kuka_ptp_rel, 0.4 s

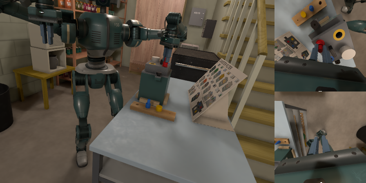R joints 140 72 -112 120 -64 105 78, 334 -315 316, 0 0 -100, -50 -87 0, 13. L joints 102 59 -83 112 -78 104 -34, 405 260 265, 0 1 -100, -100 -1 0, 15. Torso joints 342. Base. Camera 1120 -310 433, -80 46 -39, 45 88 13

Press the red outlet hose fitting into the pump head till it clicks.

R: PTP_REL {A1 -0.18, A2 -0.50, A3 -0.05, A4 -0.40, A5 0.06, A6 -0.13, A7 -0.02}
L: PTP_REL {A1 -2.44, A2 0.72, A3 -0.96, A4 0.81, A5 -2.19, A6 -2.32, A7 -0.50}
L: GRIP(7.5)
